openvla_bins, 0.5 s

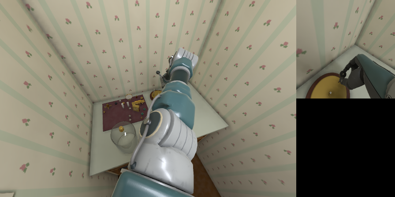R 162 -117 970, -21 40 89, 80 -46 39, 10, tips 16 28 125, 15 61 126, 7 45 63, -10 43 56, -22 41 51. Base. Head -73 49. Camera 788, 0 -66 -75

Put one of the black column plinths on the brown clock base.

128 144 148 128 128 128 0 128 128 128 128 128 128 128 128 128 128 128 128 128 128 128 128 128 128 128 128
